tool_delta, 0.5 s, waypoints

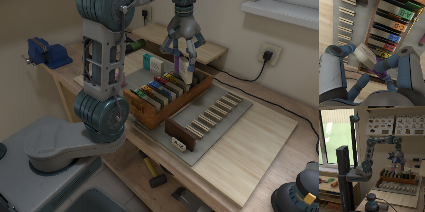R 94 385 721, 7 100 3, -33 0 94, 119, tips 0 -69 158, 21 0 124, 0 69 160, -21 0 124. Base. Camera 604, 1 65 76, 100 -2 0

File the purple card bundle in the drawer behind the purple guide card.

R480546526504502445485t500514500i500500501m500480500r500500501 B500500500
